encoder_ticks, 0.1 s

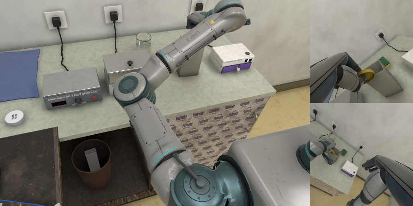R joints 158 48 73 83 -21 -132 85, 440 -233 1224, -9 1 -100, 99 -6 -9, 93, tips 15 -10 122, 21 103 119, 4 105 123, -13 105 119, -28 101 98. L joints 88 15 114 90 -104 -118 104, 622 -34 979, 27 4 -96, -96 -6 -27, 0, tips 16 -44 120, 17 -55 121, 7 -33 70, -8 -29 64, -17 -31 57. Torso joints 649. Camera -65 348 1439, 64 -22 -73, -28 -96 5
3847,2595,2884,2994,1812,546,3017,93,15,-10,122,21,103,119,4,105,123,-13,105,119,-28,101,98,3049,2217,3340,3073,862,703,3226,0,16,-44,120,17,-55,121,7,-33,70,-8,-29,64,-17,-31,57,649

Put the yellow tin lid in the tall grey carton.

3845,2597,2884,2998,1810,548,3018,93,15,-10,122,21,103,119,4,105,123,-13,105,119,-28,101,98,3078,2158,3364,2907,870,784,3093,0,17,-53,116,19,-42,116,7,-33,71,-8,-29,63,-16,-31,58,650
